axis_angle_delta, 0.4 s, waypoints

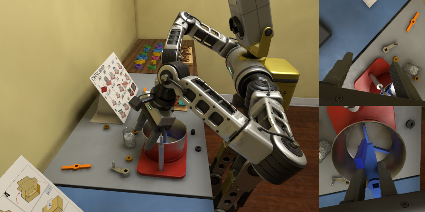R 357 92 221, 0 13 -99, -100 1 0, 21. L 406 389 301, 38 -1 -92, 51 -83 22, 64. Base. Camera 306 887 705, 9 -85 -52, -99 -11 0

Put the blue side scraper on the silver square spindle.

right position: 1.1 0.1 -10.6; rotation: 0.05 -0.73 0.68 0.8; gripper: 0.0
left position: 0.0 0.0 0.0
base: 0.0 0.0 0.0
